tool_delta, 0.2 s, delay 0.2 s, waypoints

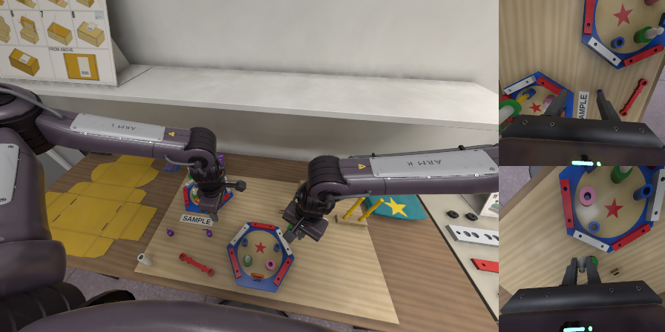R 154 540 210, 0 100 0, -78 0 63, 16. L -110 522 285, 0 100 0, -16 0 -99, 58. Base. Camera 622, 0 73 69, 100 0 0

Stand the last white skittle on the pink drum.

R585515497500499501484 L500500501501500500500 B500500500
